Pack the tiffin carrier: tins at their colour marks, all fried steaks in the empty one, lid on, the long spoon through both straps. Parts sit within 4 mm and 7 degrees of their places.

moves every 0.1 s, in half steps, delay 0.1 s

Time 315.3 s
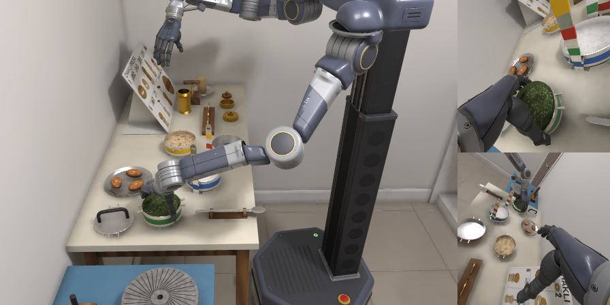C535 R449643612500600499471500404096t513473614i521621614m504622616r487622613l472616593e524611662 L448714488498600504555504416096t515521619i521385618m504388623r488391621l472400604e534642458

Lt501468507i499520507m500509501r500505501
Lt501455504i499526507m501515501r500509502
Lt500458504i499527507m501517502
Lt499456503i499529507m501519503l500501501
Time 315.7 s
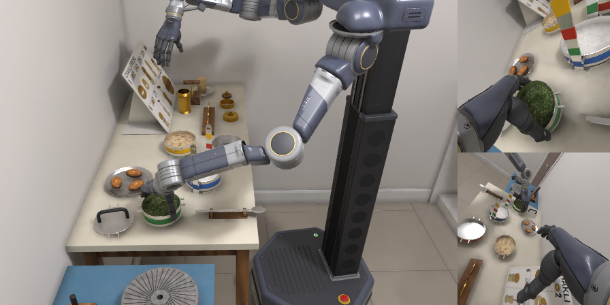C535 R449643612500600500471500404096t513473614i521621614m504622616r487622613l472616593e524611662 L448714488498600504555504417096t517515621i521387620m503386622r487390620l472395602e534642458

L504498500t497457502r501510503
L504488500501500503500m502520503
L503470499
L503438499t496459502i499532508r502512503e507480473
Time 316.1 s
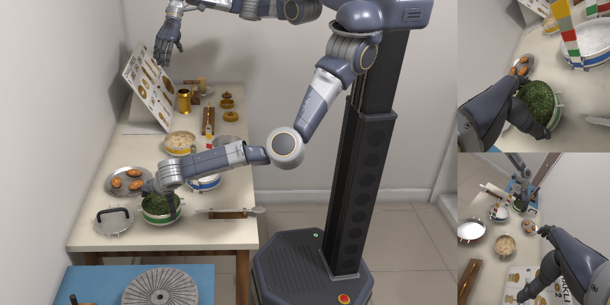C535 R449643612500600499471500404096t513473614i521621614m504622616r487622613l472616593e524611662 L448711488498600504555505416096t517514622i521385619m503385622r487388620l472397603e535642456

L503410499500498500500
L507396503500492500500t495460502m502522503r502513503
L512394507500484500500
L515408511502472501500t494460502
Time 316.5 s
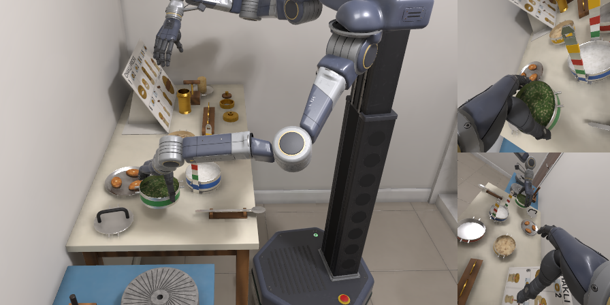C535 R449643612500600499471500404096t513473614i521621614m504622616r487622613l472616593e524611662 L449691489497600503560504420096t517514622i521385620m503385622r487389620l472397603e539636448

L519428517502466501500e526484468
L520440519500464500500
L521448517500462500500
L519452517502462501500t494460502m503522503
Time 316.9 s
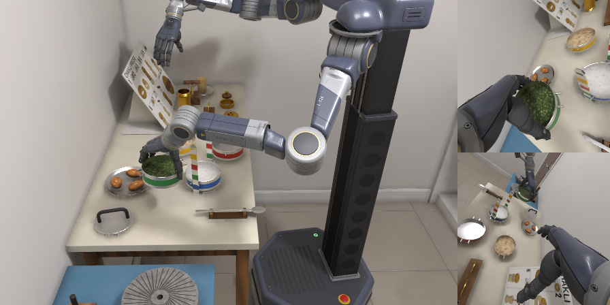C535 R449643612500600500471500404096t513473614i521621614m504622616r487622613l472616593e524611662 L453677492496600502579505439096t516514622i522385620m503385622r487388620l472397603e545634442

L521452517502462501500
L520452519503462499500
L521452517503462499500t494461502i498532507
L519452517500462500500
